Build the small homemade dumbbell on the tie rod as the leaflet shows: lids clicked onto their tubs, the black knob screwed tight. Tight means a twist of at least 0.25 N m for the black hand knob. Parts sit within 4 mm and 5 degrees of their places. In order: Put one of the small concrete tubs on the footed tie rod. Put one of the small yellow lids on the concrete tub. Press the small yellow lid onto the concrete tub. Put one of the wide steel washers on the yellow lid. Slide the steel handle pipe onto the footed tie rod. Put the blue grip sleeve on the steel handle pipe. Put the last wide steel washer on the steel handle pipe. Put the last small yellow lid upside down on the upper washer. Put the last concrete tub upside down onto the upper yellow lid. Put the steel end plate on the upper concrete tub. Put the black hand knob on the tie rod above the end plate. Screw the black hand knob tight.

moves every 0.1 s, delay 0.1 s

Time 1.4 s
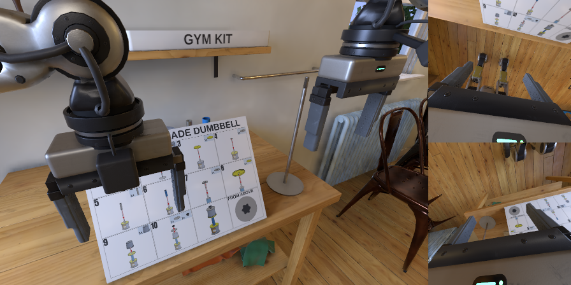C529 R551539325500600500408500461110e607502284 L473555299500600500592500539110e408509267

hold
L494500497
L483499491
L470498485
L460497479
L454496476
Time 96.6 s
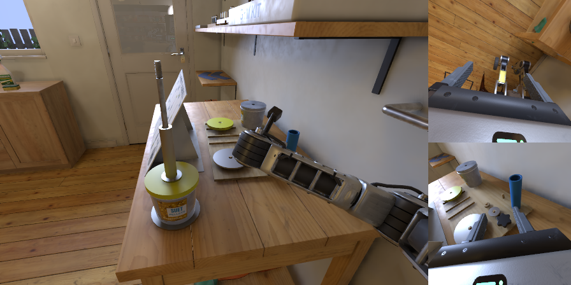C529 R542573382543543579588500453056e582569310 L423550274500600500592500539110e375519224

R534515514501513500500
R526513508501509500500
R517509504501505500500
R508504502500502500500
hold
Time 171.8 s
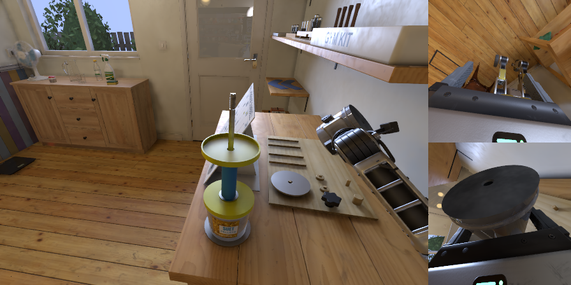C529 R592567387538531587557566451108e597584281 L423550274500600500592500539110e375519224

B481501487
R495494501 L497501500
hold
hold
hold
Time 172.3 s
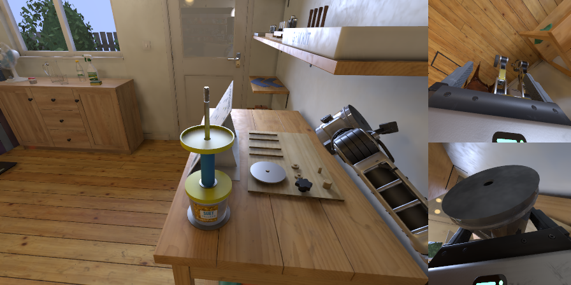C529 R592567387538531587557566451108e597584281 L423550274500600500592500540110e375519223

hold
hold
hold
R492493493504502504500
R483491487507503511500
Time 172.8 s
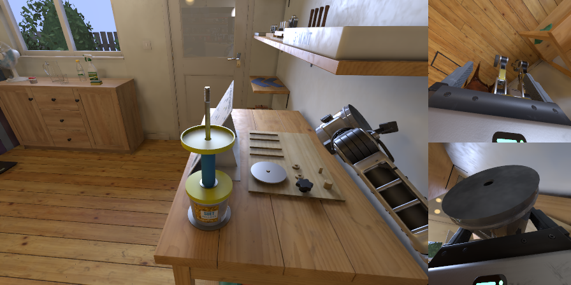C529 R592567387538531587556567451108e597584281 L423550274500600500592500539110e375519224

R473488482510505517500
R467485479512506521500
R464486477513506523500
R464487476513506524500
R464487477513506525500
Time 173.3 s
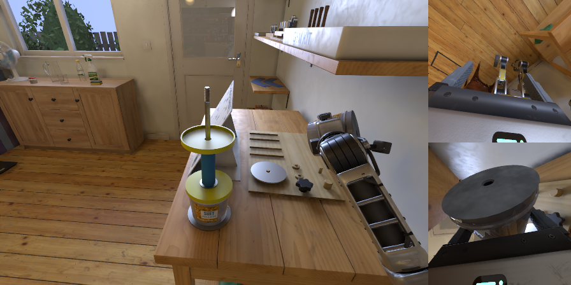C529 R577564377537529588520590462108e584594280 L423550274500600500592500540110e375519224

R463486477513505525500e455519497
R462486477513505525500e453517496
R462486478513505525500
R462484481513504525500
R463481484514503525500
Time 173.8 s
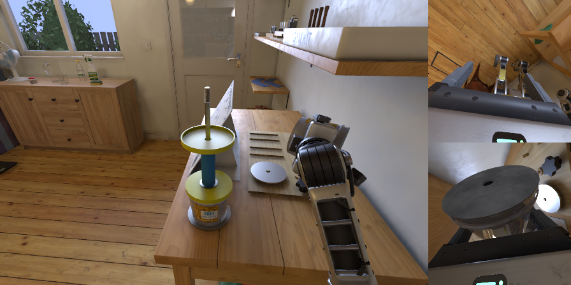C529 R559560366534526590470594484108e560603278 L423550274500600500592500539110e375519224

R464475487514502525500
R465470490515502525500
R468465492516501524500
R471463493516500523500
R474460492516499523500
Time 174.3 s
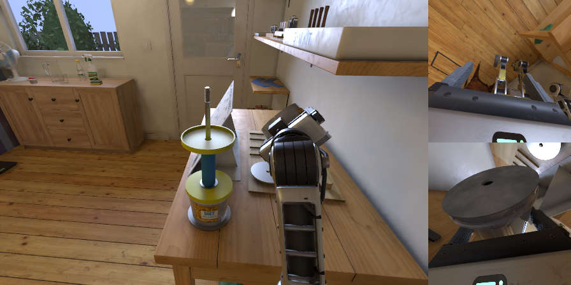C529 R542548361529516594429570509108e537603278 L423550274500600500592500539110e375519224

R474460490516498523500
R475459488516498523500e475490507
R476459486516497523500e484489511
R476457486515496521500e491489517
R476457487515494519500e492487518
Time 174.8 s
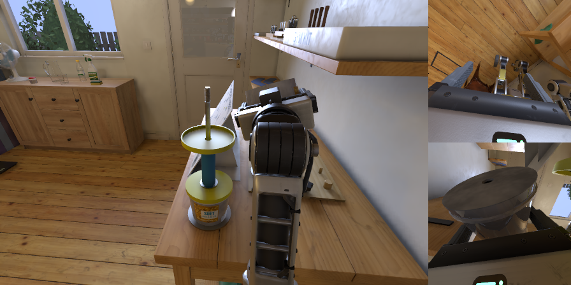C529 R530529356522502598406527521108e522598281 L423550274500600500592500539110e375519224

R477455490514492515500e496486524
R478454494514490511500e498484526
R480452498514489506500e496482525
R481453499513489503500e494482522
R483455498512489501500e496483520
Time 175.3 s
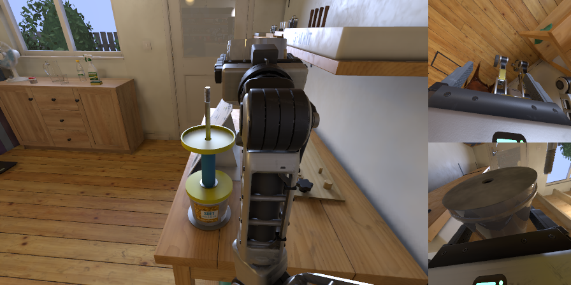C529 R518508353507483598400501507108e519590292 L423550274500600500592500539110e375519224

R482461497511489500500e498485517
R478474499509490500500e499493509
R472487503506492500500e497500500
R467497509503493500500e495503495
R466501513502494500500e496504495
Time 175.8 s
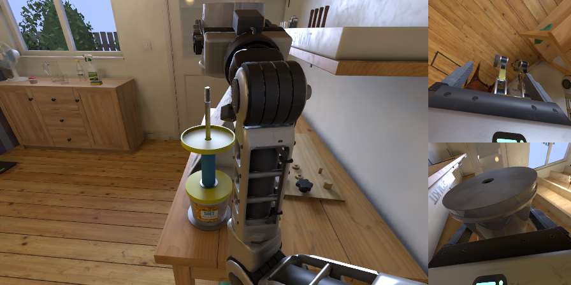C529 R506497354489471595401501489108e517584297 L423550274500600500592500540110e375519224

R472502512501496500500e498504497
R481499508502498500500e499501499
R491495502502499500500e499500500
hold
hold
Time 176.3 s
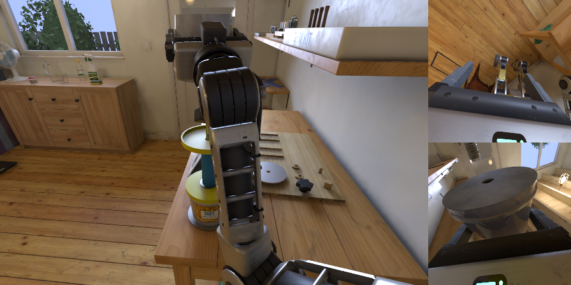C529 R494500360484472595401501483108e516585295 L423550274500600500592500539110e375519224

hold
R501493498503500501500
hold
R500493498502500501500
R500493498502500501500
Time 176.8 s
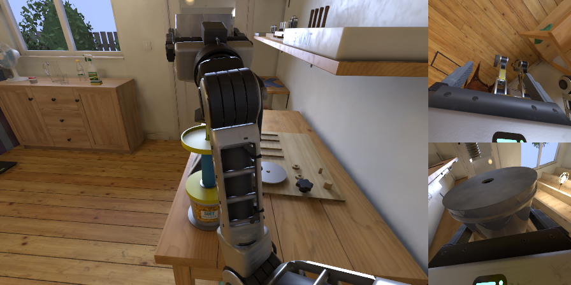C529 R495500360484471594401500483108e516585295 L423551274500600500592500539110e375519224

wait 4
R501493498503500501500
hold
hold
R500494498
hold
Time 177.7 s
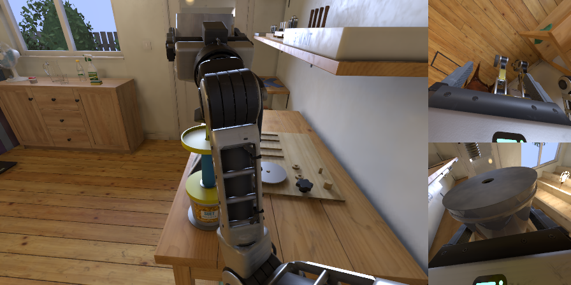C529 R495500360484471594401499484108e516585295 L423551274500600500592500540110e375519224

R500494498
R501499499500500500500
R502504500498500500500
R502508500498500500500
R502508500499500500500
R501506500500500500500
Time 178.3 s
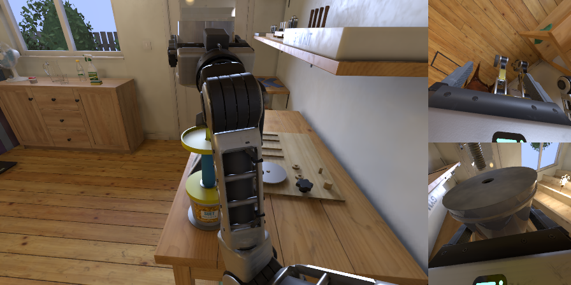C529 R496503360484475595401499484108e516587293 L423551274500600500592500539110e375519224

R500504499
R500506498
R500511498e510512492
R500521498e515518484
R500532499e519523475
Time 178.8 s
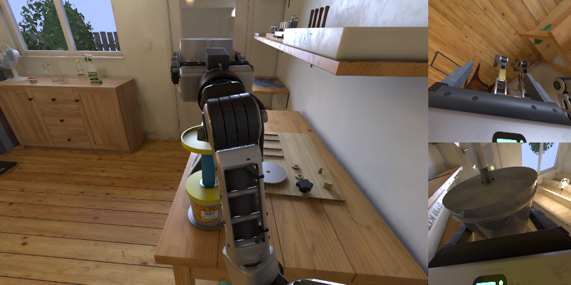C529 R496511360484476596401499484108e519592289 L423551274500600500592500539110e375519224

R499538499e521524469
R500536498e520521469
R500527498e515514476
R500517498e515509487
R500509498502500500500e515505496
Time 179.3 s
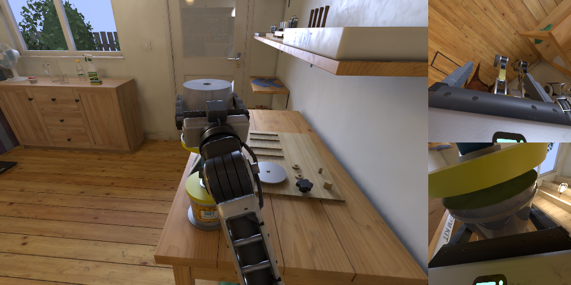C529 R496532360484477596401499484108e529603273 L423550274500600500592500539110e375519224

R499507497e513504498
R499505497e508504496
R498508498e504504493
R498512498499499500500
R498514498497499500500
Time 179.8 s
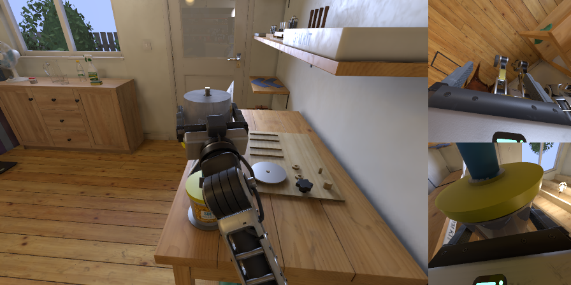C529 R496536360485474595401499484108e534605271 L423551274500600500592500539110e375519224

R498515498
hold
hold
R498508498
R498504498494500499510
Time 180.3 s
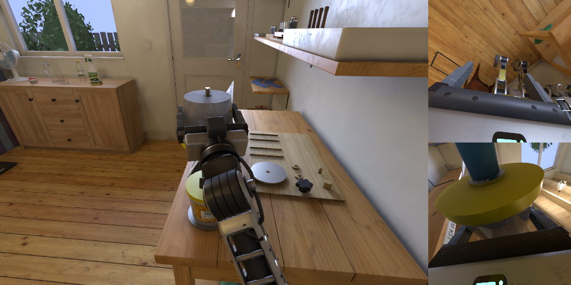C529 R496536360484472595401499484108e535605271 L423551274500600500592500539110e375519224

R498503497
hold
R499504500
hold
hold
hold
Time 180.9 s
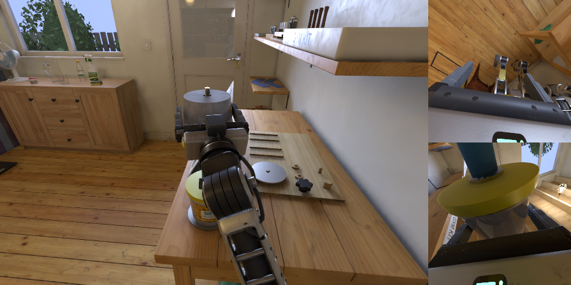C529 R496536359484476596401500484110e534605272 L423550274500600501592500539110e375519224

hold
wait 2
R500500493498500500500
R501499485496500500500
R503496477495500500500e498501496
R504495473493501499500e497499500
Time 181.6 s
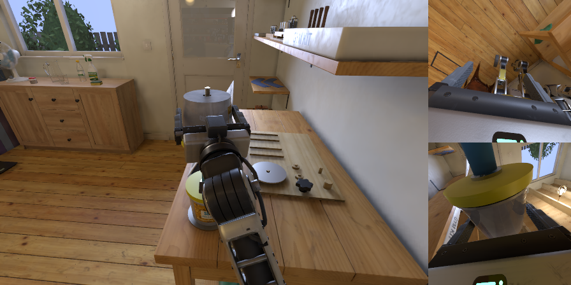C529 R496536355484480597401499484110e533605270 L423550274500600500592500539110e375519224

R505496474489505498500e488494508
R505496477485508498500e476488518
R505495478484509498500e469483523
R506496479484510497487e467480522
R510499484487510491500e473481518
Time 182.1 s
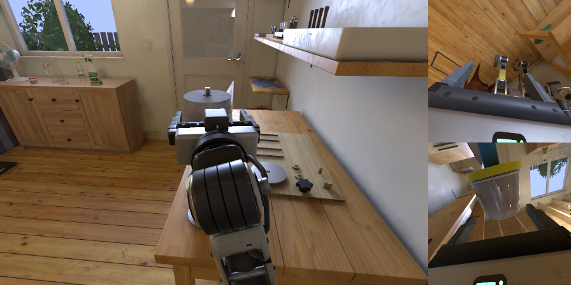C529 R499534342495503600400500495108e525601276 L423550274500600500592500539110e375519224

R516501490489510484480e481484515
R523502494488511478500e487485516
R527503495487511474487e491486515
R530506499486509473500e491491506
R533509504486507473500e496497502
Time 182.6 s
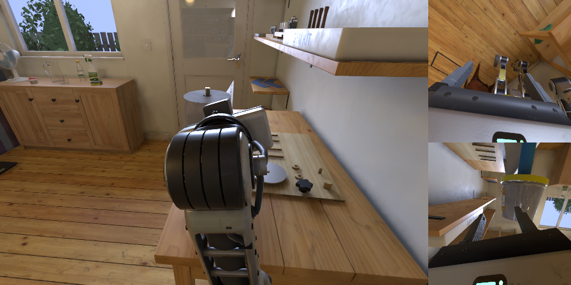C529 R509535337519523595407536510064e515593285 L423550274500600501592500539110e375519224

R535513512487503473500e504504497
R537517518488499473500e517510499
R538520522488497474500e521512498
R538522524487496475500e521512496
R534526526487495478500
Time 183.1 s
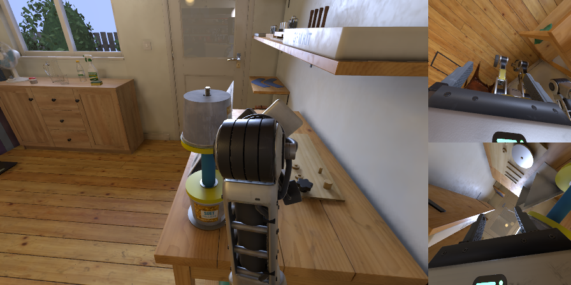C529 R529543345535532588436577497064e520595285 L423550274500600501592500539110e375519224

R529531529487493482500
R524535532487492485500
R520537533487491488500
R517539533488490490500
R514541534488490491500
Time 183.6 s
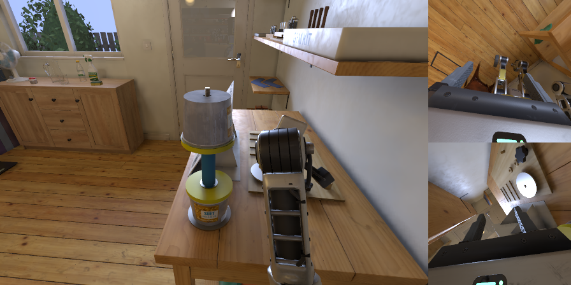C529 R543561361534543584464588469064e535601284 L423550274500600501592500539110e375519224

R510543534488491493500
R506545533487492495500
R500547530487494498500
R496547528488495501500
R494545525489496502500
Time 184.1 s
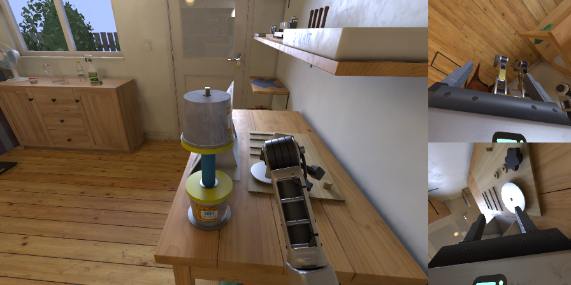C529 R547585379527559576478581445064e544602285 L423550274500600501592500540110e375519224

R494539521490497502500
R494528516493498502500
R496518510496499502500
R498509504
hold
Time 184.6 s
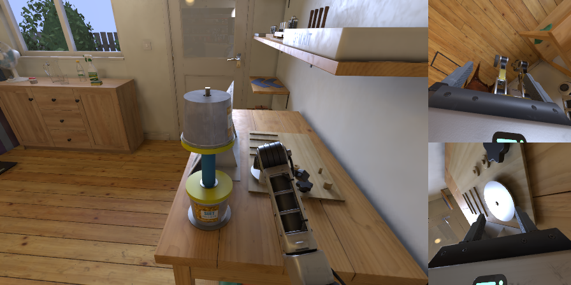C529 R545601387523570568478572434064e545599289 L423550274500600501592500539110e375519224

hold
R499500500
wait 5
R500501502
R500502503
R500502502
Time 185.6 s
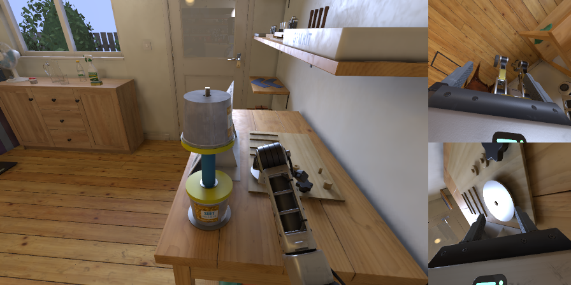C529 R545601388522570568478572434064e544599289 L423550274500600501592500539110e375519224

hold
hold
R501504502498500500500
R502509504496499501500
R503511505496499501500
R503511505496500501500
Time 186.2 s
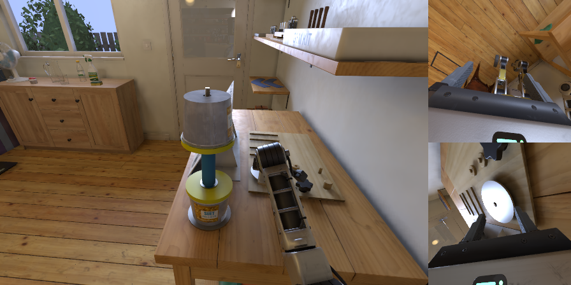C529 R545604389521572566478570432064e545599290 L423550274500600501592500539110e375519224

R502510504497500501500
R501508503
R501505503
R501503504
R502503506
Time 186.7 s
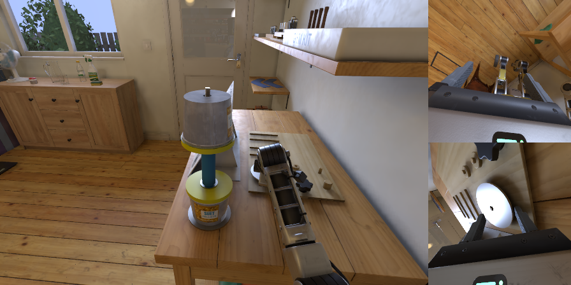C529 R546608391520575563477567429064e545598292 L423550274500600501592500539110e375519225

R502502506502500499500
R502500504508500497500
R501498501515500495500
R500496498518500494500e502515473
R500496498518500494500
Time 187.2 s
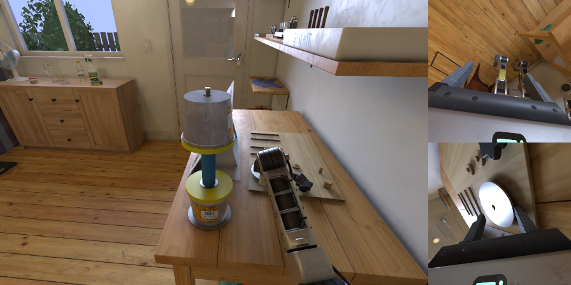C529 R547607392523567571480574436064e546600289 L423550274500600501592500539110e375519224

R500496498518500494500
R499495498519500494500
R499495497519500494500
R499495496519500495500
R499496497518500495500
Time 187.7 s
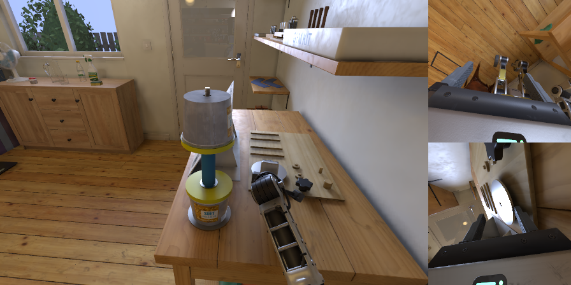C529 R546605391529537588489593464064e548606275 L423550274500600500592500540110e375519224

R499498497517500495500
R500499500511500496500
R500499503505500498500
R502498505502500499500
R502499505
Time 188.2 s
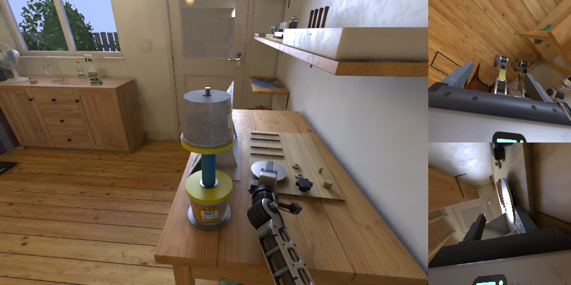C529 R546604390530513594496599487064e546607269 L423550274500600500592500539110e375519224

R502500505
R502500505
hold
hold
R500499500
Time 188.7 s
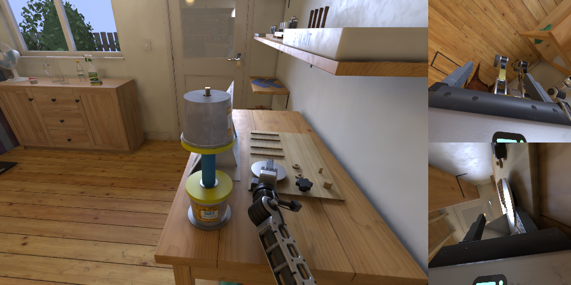C529 R547604392530513594497599488064e546607271 L423550274500600500592500539110e375519224

R500499500500500500460
R500499500500500500460
R500500500500500500460
R500500500500500500475
hold
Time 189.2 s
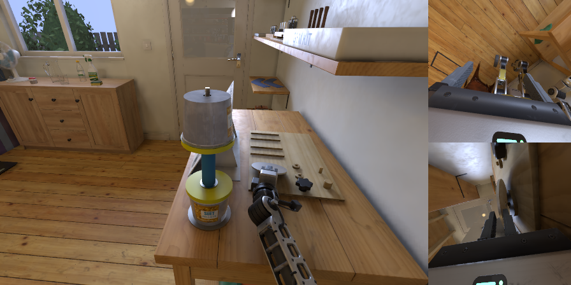C529 R547604392530513594496599487008e546607271 L423550274500600500592500539110e375519224

hold
hold
hold
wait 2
R500496499
hold
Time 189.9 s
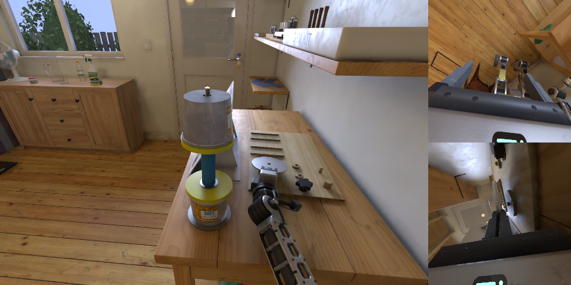C529 R547604392530514594496599487005e546607271 L423550274500600500592500539110e375519224

hold
hold
R500487500
R499474498
R497458492503499499500
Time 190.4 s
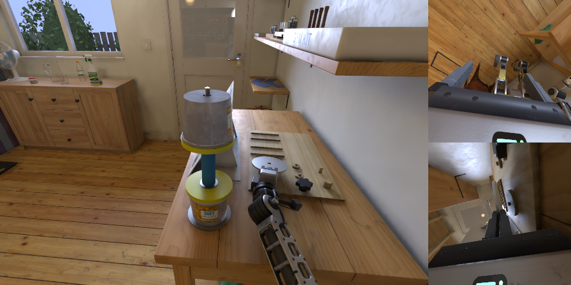C529 R547602392530514594496599486005e546607271 L423550274500600500592500539110e375519224

R494450485503497499500
R491444478504496499500
R490442473504495499500
R489442471504495499500
R489442472505495499500
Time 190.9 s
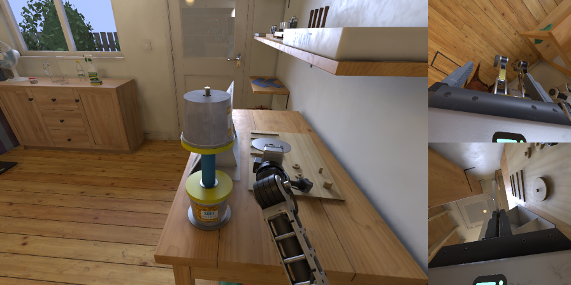C529 R543576383525512596497599489005e550607272 L423550274500600500592500539110e375519224

R487442474505494499500
R487442476504494499500
R486442478505495499500
R485442481505495500500
R484443481504495500500
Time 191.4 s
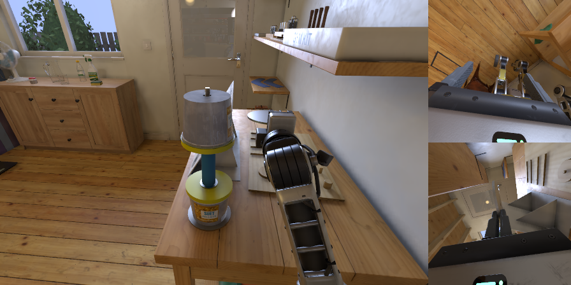C529 R536547369515507599499600493005e549603281 L423550274500600500592500539110e375519224

R483443479504495500500
R479449477505495499500
R474457477504496499500
R466473478503497500500e469482512
R460488480
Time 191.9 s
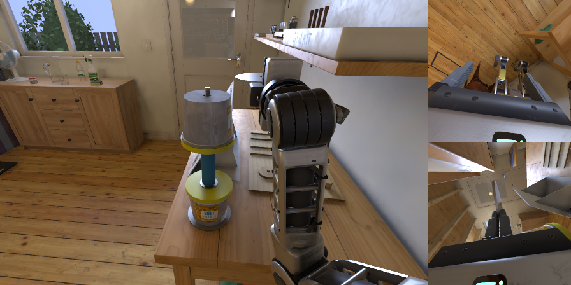C529 R526520358507503600501600497005e536589301 L423550274500600500592500539110e375519224

R460499481
R464502482
R464504485
R463504489
R469503493
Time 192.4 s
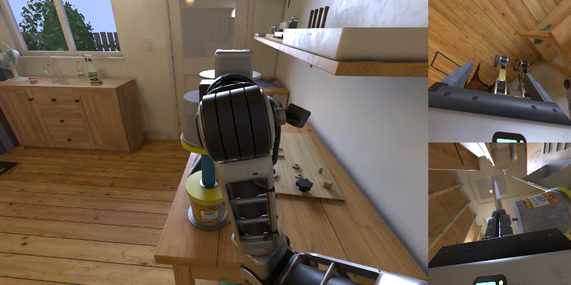C529 R505518348506502600500600498005e522586299 L423550274500600500592500539110e375519224

R479501496
R490500498
hold
hold
R501499500502500500500
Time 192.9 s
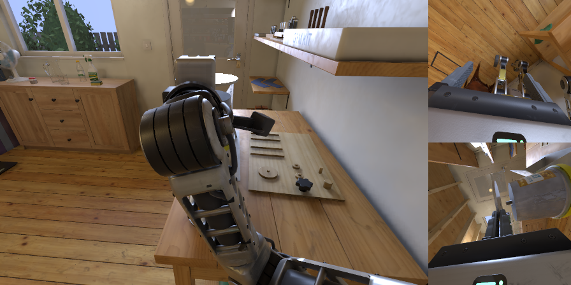C529 R495520346505502600500600498005e518586296 L423550274500600500592500539110e375519224

hold
R500499500502500500500
hold
hold
hold
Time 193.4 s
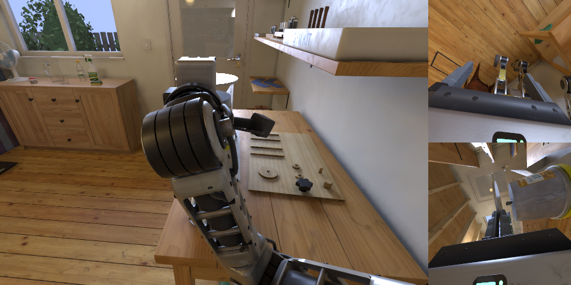C529 R495520346505501600500600499005e519587296 L423550274500600500592500539110e375519224

hold
hold
R500499500502500500500
hold
hold
R500499499
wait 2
R501503499
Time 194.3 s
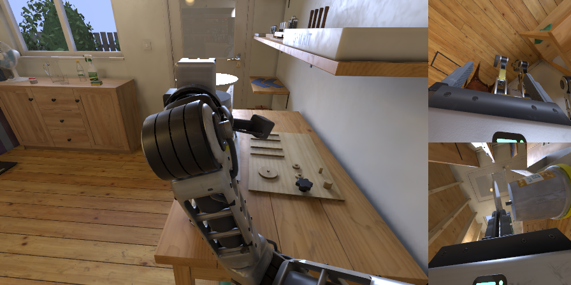C529 R495520346505500600500600500005e519587296 L423550274500600500592500539110e375519224

R501508498
R501507499500500500500
R500504499498500500500
R500502500497500500500
R500501500497500500500
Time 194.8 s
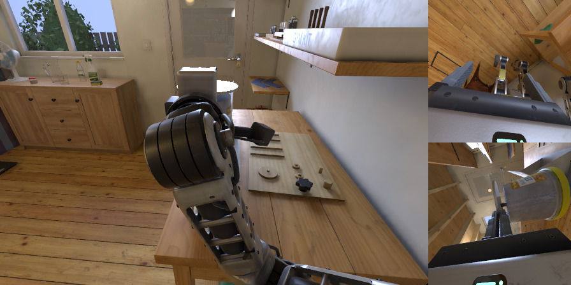C529 R496524346505503600500600497005e520589295 L423550274500600500592500539110e375519224

R500501500497500501500
R500500500498500501500
R500500500498500500500
R500500500497500500510
R500498500498500500507
